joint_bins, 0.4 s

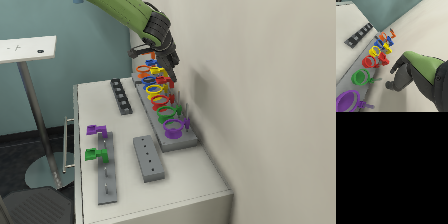R joints -47 90 61 37 47, 377 -650 212, 26 -29 -92, 77 63 2, 16, tips 15 25 124, 16 69 125, 7 43 74, -10 40 66. Torso joints 924. Base. Camera -324 -1085 602, 70 46 -54, 54 -84 0

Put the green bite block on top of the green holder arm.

128 128 128 128 128 42 128 128 128 128 128 128 128 128 128 128 128 128 128 128 128 90
